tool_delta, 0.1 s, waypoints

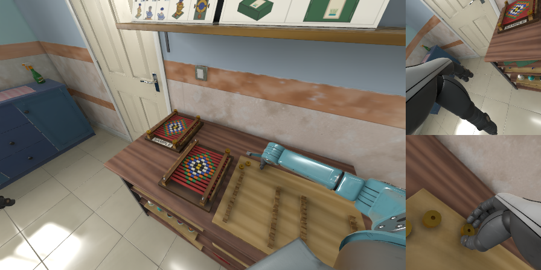R 313 598 454, 0 100 0, 55 0 84, 27, tips 15 27 124, 23 69 125, 6 69 125. L -430 327 87, 0 100 0, 37 0 -93, 96, tips 15 12 123, 21 -106 124, 4 -106 125. Base. Head -22 41. Camera 1432, 0 65 76, 100 0 0

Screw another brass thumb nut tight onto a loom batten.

R500500504500500500493t500504499i500496499m500495499 L500500501 B500500500 E505500
